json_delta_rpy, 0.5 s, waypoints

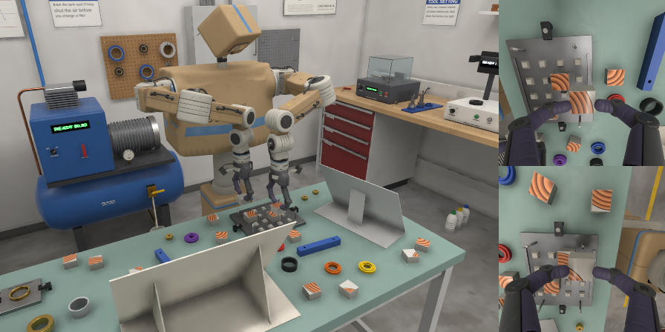R 246 -34 96, 0 0 -100, -100 -2 0, 31, tips 0 -25 131, 0 22 131. L 363 45 98, 0 -1 -100, 100 1 0, 31, tips 0 25 130, 0 -22 131. Base. Camera 1251 -523 728, -81 42 -41, 46 89 -1

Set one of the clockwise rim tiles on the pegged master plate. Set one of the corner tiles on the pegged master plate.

{"right": {"position": {"x": 0.6, "y": -5.1, "z": -0.2}, "rotation": {"roll": 0.4, "pitch": 0.0, "yaw": 0.0}, "grip": 0.13, "thumb": {"thumb_x": 0.0, "thumb_y": 7.4, "thumb_z": -3.5}, "index": {"index_x": 0.0, "index_y": -11.9, "index_z": -5.1}}, "left": {"position": {"x": 0.6, "y": -5.2, "z": 0.0}, "rotation": {"roll": 0.4, "pitch": 0.0, "yaw": -0.1}, "grip": 0.13, "thumb": {"thumb_x": 0.0, "thumb_y": -7.9, "thumb_z": -3.4}, "index": {"index_x": 0.0, "index_y": 12.0, "index_z": -6.0}}, "base": {"forward": -1.2, "left": 8.2, "turn_left": 0.5}}
